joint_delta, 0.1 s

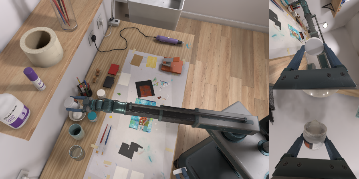R joints 38 170 170 -1 -10 1, 817 -774 173, 77 -61 -17, 62 78 0, 66. L joints -9 59 43 90 -96 165, 486 -140 216, -26 -97 0, -25 7 97, 66. Torso joints 486. Camera 741 -158 1252, -25 -41 -88, -87 50 1

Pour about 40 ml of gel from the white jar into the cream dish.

R499498498498473503490 L500500500500500500490
